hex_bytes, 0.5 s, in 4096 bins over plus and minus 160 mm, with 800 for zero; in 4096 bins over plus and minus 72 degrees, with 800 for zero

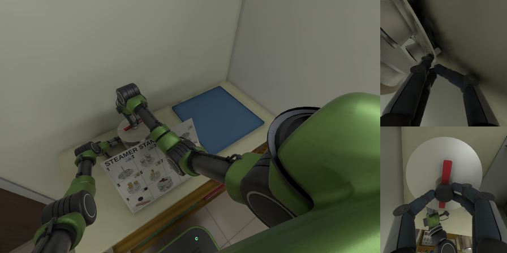R -307 664 561, 0 100 0, 80 0 -60, 28, tips 0 -23 145, 12 22 146, -12 22 146. L -425 817 540, 42 48 76, -69 72 -7, 0, tips 0 -9 135, 12 -28 158, -12 -12 156. Base. Head -33 51. Camera 838, 0 78 62, 100 0 0

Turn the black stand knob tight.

7F38137D57FB809498AF780074881E80089A817800894816800800800800800800FFF800800800800800800800800800800800800800800
